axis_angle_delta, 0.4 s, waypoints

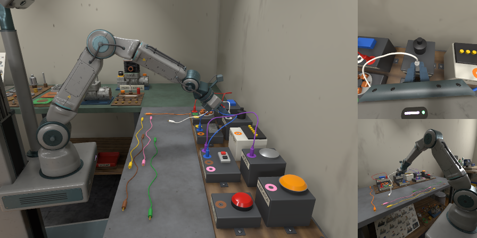R 754 0 117, 72 4 -69, 6 -100 1, 10. Camera 365 -942 495, 17 91 -37, 98 -19 0

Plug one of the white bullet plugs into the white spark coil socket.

position: 0.0 0.0 0.1; rotation: -0.01 1.00 0.03 1.1; gripper: 0.0
